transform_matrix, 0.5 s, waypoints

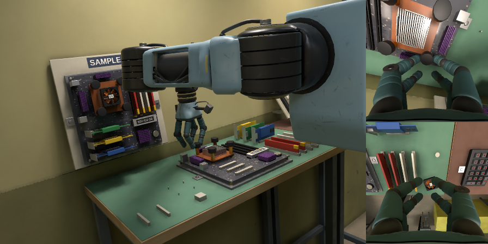R 385 -326 126, 0 0 -100, 0 -100 0, 16, tips 19 -16 131, 19 16 131, -19 16 131, -19 -17 131. L 531 69 73, 0 0 -100, -27 96 0, 22, tips 19 19 131, 19 -20 132, -19 -17 131, -19 17 131. Base. Camera -227 592 350, 82 -54 -22, -57 -82 -11
right matrix: 1.000 0.002 0.000 0.385 0.002 -1.000 0.000 -0.326 0.000 0.000 -1.000 0.126; gripper: 0.016; thumb: 0.019 -0.016 0.131; index: 0.019 0.016 0.131; middle: -0.019 0.016 0.131; ring: -0.019 -0.017 0.131
left matrix: -0.964 -0.266 -0.003 0.531 -0.266 0.964 0.003 0.069 0.002 0.004 -1.000 0.073; gripper: 0.022; thumb: 0.019 0.019 0.131; index: 0.019 -0.020 0.132; middle: -0.019 -0.017 0.131; ring: -0.019 0.017 0.131
base: 0.000 0.000 0.000

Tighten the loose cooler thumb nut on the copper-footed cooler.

right thumb: 0.018 -0.016 0.131; index: 0.019 0.017 0.131; ring: -0.019 -0.016 0.131
left matrix: -0.548 0.836 -0.003 0.523 0.836 0.548 -0.001 0.047 0.001 -0.003 -1.000 0.073; gripper: 0.002; thumb: 0.019 -0.017 0.108; index: 0.019 0.031 0.091; middle: -0.019 0.029 0.095; ring: -0.019 -0.028 0.096
